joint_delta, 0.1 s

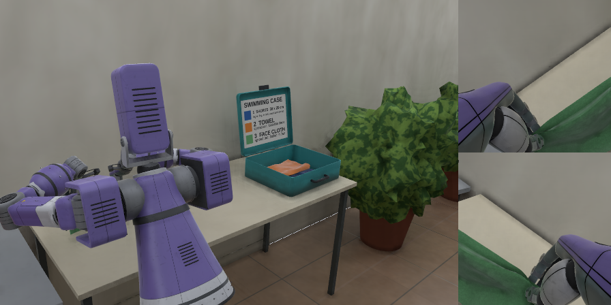R joints 104 38 -80 101 49 -77 64, 588 -104 163, 0 0 -100, 100 1 0, 3, tips 17 43 122, 20 61 126, 3 60 126, -13 54 122. L joints 100 34 -74 101 44 -83 64, 587 85 163, 0 0 -100, -100 -1 0, 2, tips 16 -43 122, 18 -61 126, 3 -59 126, -13 -52 122. Torso joints 427. Base. Camera -941 529 922, 73 -60 -33, -63 -78 3

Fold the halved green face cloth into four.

R494515501540493485520497t502523488i499480492m501490495r500500500 L493513501539494483520498t503476488i501521492m501512494r500500500 B500500500
